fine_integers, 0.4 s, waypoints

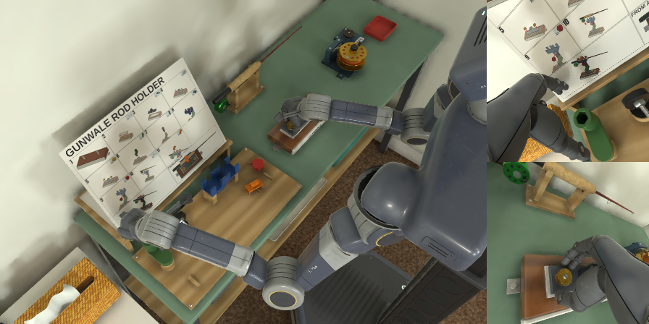R 505 -135 53, 0 0 -100, 85 -53 0, 42, tips 12 18 124, 24 74 126, 7 75 125, -10 40 60, -22 41 55. L 549 450 129, 0 -1 -100, -100 -1 0, 96, tips 16 12 123, 24 -106 124, 7 -106 125, -10 -40 66, -22 -39 60. Base. Camera 22 683 1252, 35 -42 -83, -77 -64 0
50521,-13472,5300,27470,15188,28,4224,1249,1754,12411,2415,7424,12552,690,7531,12540,-970,4038,6028,-2195,4072,5458,54862,45020,12913,22264,-22135,90,9600,1560,1233,12277,2362,-10580,12427,651,-10598,12528,-999,-4046,6594,-2159,-3903,5959,0,0,0

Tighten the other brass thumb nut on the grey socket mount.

50485,-13482,6986,27472,15193,17,4154,1414,1762,12467,2412,7475,12549,652,7512,12582,-967,4001,6521,-2202,4061,5751,54878,44939,12938,22200,-22249,20,9600,1591,1205,12301,2344,-10491,12435,670,-10656,12499,-1003,-4050,6523,-2110,-3908,5906,-36,-2,0
